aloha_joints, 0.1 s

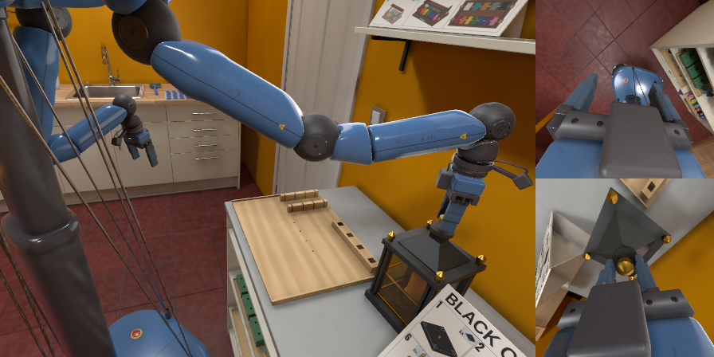R joints 59 56 51 0 -107 -163, 407 -762 300, 0 0 -100, 97 24 0, 38. L joints 6 -27 138 0 -99 0, 302 239 157, 20 2 -98, 10 -99 0, 94. Torso joints 831. Base. Camera -267 -737 671, 72 50 -48, 59 -80 6
[0.103, -0.472, 2.413, -0.002, -1.732, -0.003, 1.00, 1.032, 0.983, 0.888, 0.001, -1.871, -2.843, 0.40, 0.831, 0.000, 0.000, 0.000]

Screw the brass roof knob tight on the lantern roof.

[0.103, -0.472, 2.413, -0.002, -1.732, -0.003, 1.00, 1.031, 0.986, 0.885, 0.002, -1.870, -2.927, 0.40, 0.831, 0.000, 0.000, 0.000]
